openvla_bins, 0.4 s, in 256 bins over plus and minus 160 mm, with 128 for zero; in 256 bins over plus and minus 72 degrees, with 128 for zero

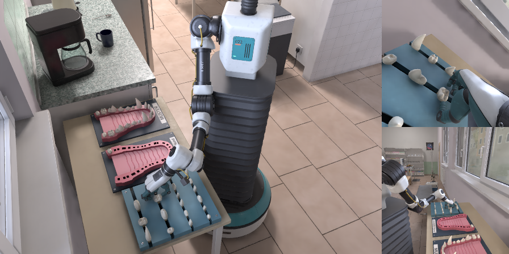R -137 286 1350, -3 74 68, -92 24 -30, 25, tips 16 19 106, 16 75 107, 6 43 73, -10 40 65, -21 39 59. Base. Camera 1145, 0 -72 -69

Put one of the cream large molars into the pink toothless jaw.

128 130 130 128 128 128 51 128 127 128 129 123 129 128 128 129 128 128 129 128 128 129 128 128 128
